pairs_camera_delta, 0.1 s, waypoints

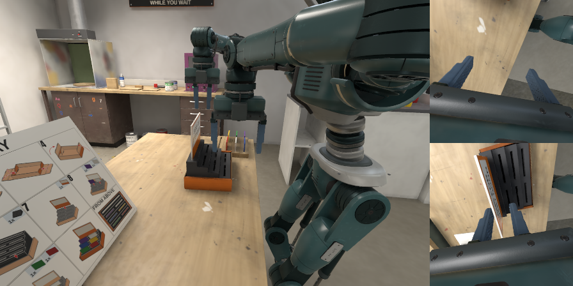R -42 -130 735, -3 94 35, 100 5 -6, 30. L 53 10 521, -1 94 35, 100 4 -6, 94. Base. Camera 399, 2 -93 -36

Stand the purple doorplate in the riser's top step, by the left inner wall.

R: position x=+2 y=-4 z=+3 rotation rx=+0.2 ry=+0.0 rz=-0.1 | L: position x=+0 y=+1 z=+0 rotation rx=+0.5 ry=+0.0 rz=+0.1 | base forward=+0 left=+0 turn_left=+0.1
